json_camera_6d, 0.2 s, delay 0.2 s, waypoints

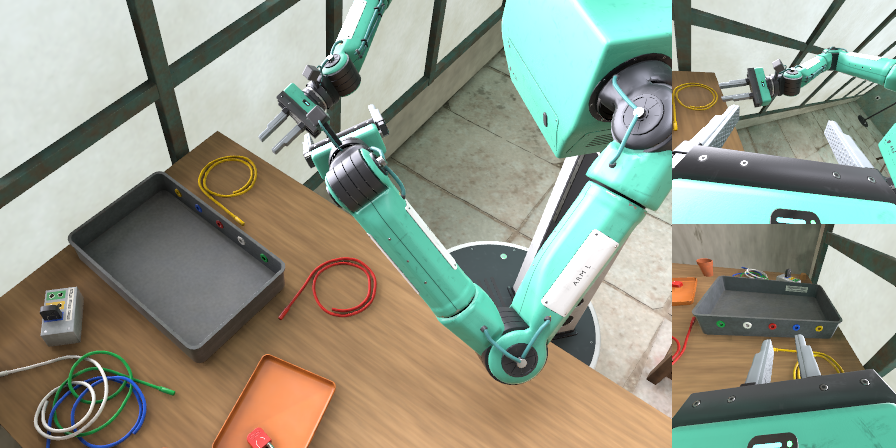R -135 -171 1378, -70 70 -15, -72 -68 16, 28. L 9 -167 1136, -10 -50 86, 91 -40 -12, 110. Base. Camera 1145, 1 -61 -79
{"right": {"position": [-0.135, -0.171, 1.378], "rotation": [-0.010, -0.212, -0.977, -0.718, -0.679, 0.155], "gripper": 0.028}, "left": {"position": [0.009, -0.167, 1.136], "rotation": [-0.401, -0.771, -0.495, 0.910, -0.396, -0.121], "gripper": 0.110}, "base": [0.000, 0.000, 0.000]}

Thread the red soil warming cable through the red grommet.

{"right": {"position": [-0.115, -0.110, 1.360], "rotation": [-0.145, -0.214, -0.966, -0.752, -0.610, 0.248], "gripper": 0.028}, "left": {"position": [0.009, -0.167, 1.137], "rotation": [-0.400, -0.771, -0.496, 0.911, -0.395, -0.120], "gripper": 0.110}, "base": [0.000, 0.000, 0.000]}
